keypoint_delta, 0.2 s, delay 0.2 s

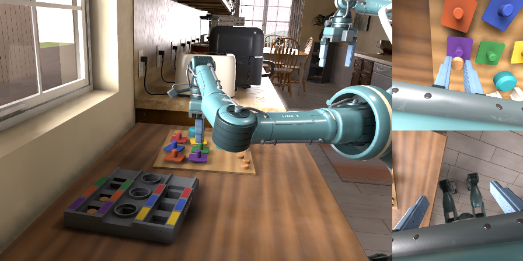R 498 118 1241, 0 100 0, 92 0 39, 110. L 25 329 989, 1 100 0, 20 -1 98, 22. Base. Camera 416, 1 30 95, 100 -4 0

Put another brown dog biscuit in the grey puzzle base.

R500500500 L436500429497500496499499504 B500500500
